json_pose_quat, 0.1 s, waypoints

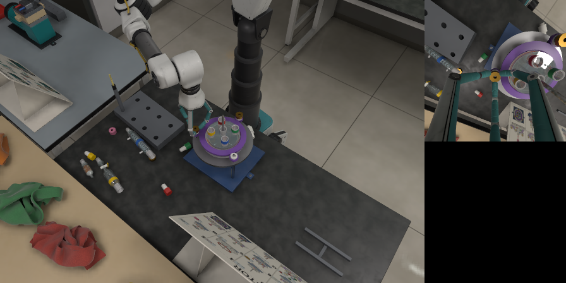R 442 161 180, -1 0 -100, -16 99 0, 23, tips 0 -18 200, 15 9 199, -16 8 200. Base. Camera 861 740 1130, -37 -43 -82, -74 67 -2
{"arm": {"position": [0.442, 0.161, 0.180], "rotation": [0.003, 0.079, -0.997, 0.000], "gripper": 0.023, "thumb": [0.000, -0.018, 0.200], "index": [0.015, 0.009, 0.199], "middle": [-0.016, 0.008, 0.200]}, "base": [0.000, 0.000, 0.000]}

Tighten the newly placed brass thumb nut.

{"arm": {"position": [0.443, 0.162, 0.185], "rotation": [0.002, 0.448, -0.894, 0.001], "gripper": 0.027, "thumb": [0.000, -0.020, 0.200], "index": [0.018, 0.011, 0.199], "middle": [-0.018, 0.010, 0.200]}}
